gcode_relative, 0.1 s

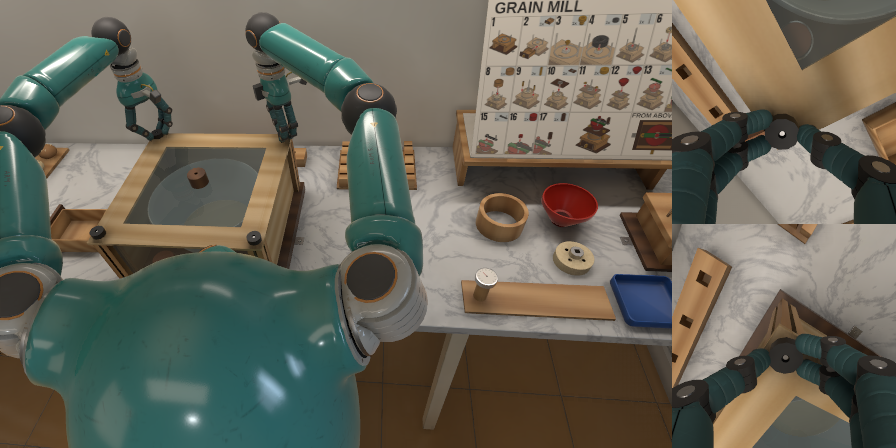R 574 -50 1066, -1 0 -100, -87 -49 1, 19, tips 0 -19 145, 12 17 146, -12 17 147. L 608 268 1067, 0 0 -100, -78 63 0, 19, tips 0 19 145, 12 -17 147, -12 -17 146. Base. Camera -261 -201 1667, 66 4 -75, -2 -100 -6

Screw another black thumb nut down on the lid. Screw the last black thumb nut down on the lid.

T1 G91 G1 X-0.3 Y0.5 Z-0.5 A0.0 B0.0 C-7.7 S2.4
T1 M100 (thumb) 0.0 8.2 -5.5
T1 M100 (index) 0.0 -6.9 -3.3
T1 M100 (middle) 0.0 -7.4 -3.4
T2 G91 G1 X0.0 Y0.0 Z0.0 A0.0 B0.0 C-8.0 S2.3
T2 M100 (thumb) 0.0 -8.7 -5.4
T2 M100 (index) 0.0 7.2 -3.7
T2 M100 (middle) 0.0 6.8 -3.3
